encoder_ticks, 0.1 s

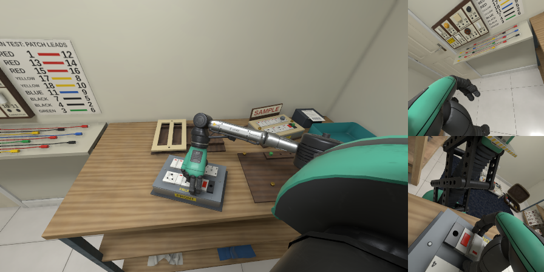R joints 40 56 -46 97 -81 96 80, 384 -242 59, 1 0 -100, -66 75 -1, 53, tips 15 12 124, 24 80 125, 6 81 125, -10 41 60, -22 41 53. L joints 54 104 -31 98 102 -72 0, 423 520 378, 0 -1 -100, -100 0 0, 55, tips 15 -12 124, 24 -81 126, 6 -82 125, -10 -40 66, -21 -39 60. Torso joints 333. Base. Head -35 37. Camera 108 -50 552, 62 -46 -63, -58 -82 3
2504,2685,1520,3147,1126,3135,2959,53,15,12,124,24,80,125,6,81,125,-10,41,60,-22,41,53,2663,3237,1690,3161,3214,1233,2053,55,15,-12,124,24,-81,126,6,-82,125,-10,-40,66,-21,-39,60,333,0,0,2048,1646,2466

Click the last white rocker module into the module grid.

2505,2686,1521,3151,1127,3135,2962,57,15,11,124,24,85,126,6,84,125,-10,41,63,-21,40,59,2663,3237,1690,3161,3214,1233,2053,55,15,-11,124,24,-82,126,6,-82,125,-10,-40,66,-21,-39,60,333,0,0,2048,1646,2466
